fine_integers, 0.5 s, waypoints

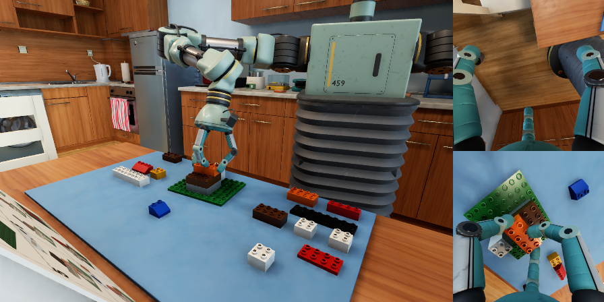R 418 -336 826, 30 -7 -95, 26 -95 15, 40, tips 0 -32 145, 5 4 136, -32 33 146. L 496 302 1010, 0 0 -100, 0 -100 0, 142, tips 0 82 147, 71 -41 147, -71 -41 147. Base. Camera 945 -98 1050, -90 -32 -31, -34 94 0
41832,-33635,82625,29634,4243,4435,4013,0,-3246,14494,481,352,13590,-3180,3293,14557,49562,30225,100954,31398,4,-22,14210,0,8201,14657,7109,-4106,14653,-7111,-4101,14653,0,0,0

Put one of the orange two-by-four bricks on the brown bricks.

41827,-33909,82736,29595,4408,4465,4763,0,-3760,14525,845,558,13695,-3554,3551,14567,49620,30062,101001,31412,3,-15,14210,0,8202,14656,7109,-4106,14653,-7111,-4101,14653,10,2,1
